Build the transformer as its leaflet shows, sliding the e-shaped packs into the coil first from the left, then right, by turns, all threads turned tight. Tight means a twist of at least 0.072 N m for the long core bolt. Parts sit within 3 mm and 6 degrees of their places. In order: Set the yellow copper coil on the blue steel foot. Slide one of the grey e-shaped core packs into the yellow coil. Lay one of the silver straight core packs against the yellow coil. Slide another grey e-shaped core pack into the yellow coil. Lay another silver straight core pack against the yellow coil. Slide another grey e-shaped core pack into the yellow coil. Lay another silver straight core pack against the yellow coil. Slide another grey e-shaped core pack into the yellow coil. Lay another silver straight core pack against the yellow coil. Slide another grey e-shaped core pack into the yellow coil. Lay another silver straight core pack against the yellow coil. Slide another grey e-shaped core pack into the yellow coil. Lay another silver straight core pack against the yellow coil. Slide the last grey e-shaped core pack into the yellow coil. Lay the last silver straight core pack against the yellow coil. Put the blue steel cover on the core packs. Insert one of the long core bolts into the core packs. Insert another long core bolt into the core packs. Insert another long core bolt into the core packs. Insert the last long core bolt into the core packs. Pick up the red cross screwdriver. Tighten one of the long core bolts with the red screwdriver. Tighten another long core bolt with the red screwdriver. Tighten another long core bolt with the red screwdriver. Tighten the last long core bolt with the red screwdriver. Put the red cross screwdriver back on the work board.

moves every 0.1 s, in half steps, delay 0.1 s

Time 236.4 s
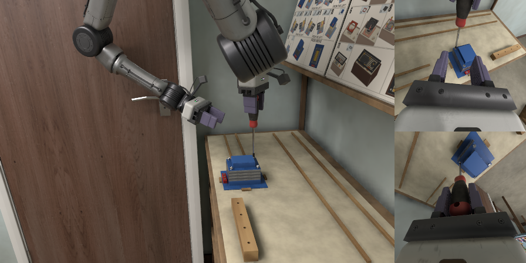C520 R541566470500600500456500410033e529510390 L515577482582536456453500412045e414509512

R500500500500382500500
R500500502500382500500
R500500500500382500500e542464506
R500500500500382500500
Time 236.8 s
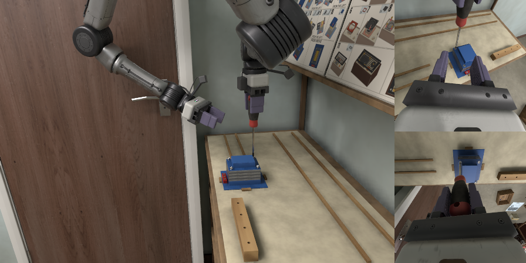C520 R541566470500600500538500408033e538503390 L515577482582536456453500412045e414509512

R500500500500382500500
R500500502500382500500
R500500502500382500500
R500498502500382500500e530462516
